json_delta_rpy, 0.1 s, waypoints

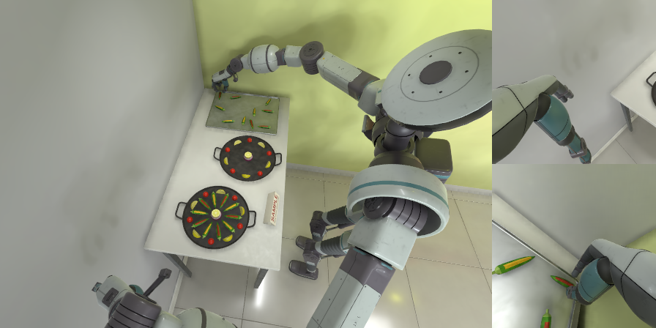R 948 -535 911, 7 -12 -99, 97 24 4, 12, tips 21 35 153, 23 81 155, 9 55 93. L 639 659 1150, 0 0 -100, -100 0 0, 119, tips 21 13 152, 30 -130 154, 6 -130 154. Base. Camera 333 611 1925, 19 -54 -82, -93 -37 3

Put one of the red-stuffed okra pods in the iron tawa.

{"right": {"position": {"x": 0.2, "y": 0.1, "z": -14.2}, "rotation": {"roll": 0.0, "pitch": 0.0, "yaw": 0.5}, "thumb": {"thumb_x": 0.2, "thumb_y": 0.0, "thumb_z": 0.0}, "index": {"index_x": -0.4, "index_y": -0.4, "index_z": 0.0}, "middle": {"middle_x": -0.8, "middle_y": -0.1, "middle_z": -0.6}}, "left": {"position": {"x": -0.2, "y": 0.4, "z": 0.0}, "rotation": {"roll": -0.1, "pitch": 0.0, "yaw": 0.0}}, "base": {"forward": -0.1, "left": 0.1, "turn_left": 0.0}}
